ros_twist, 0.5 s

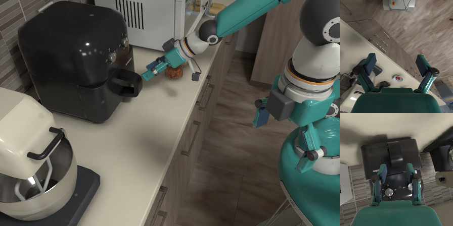R 462 -551 160, 69 -37 -62, 58 79 18, 50. L 438 -31 345, 0 0 -100, 0 100 0, 96. Camera 753 179 737, -32 -64 -70, -90 44 1

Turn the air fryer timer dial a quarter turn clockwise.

right_twist: {linear: {x: 0.000, y: -0.046, z: 0.080}, angular: {x: -0.49, y: -0.47, z: -0.13}}
right_gripper: {position: 0.050}
left_twist: {linear: {x: 0.000, y: 0.000, z: 0.000}, angular: {x: 0.00, y: 0.00, z: 0.00}}
left_gripper: {position: 0.096}
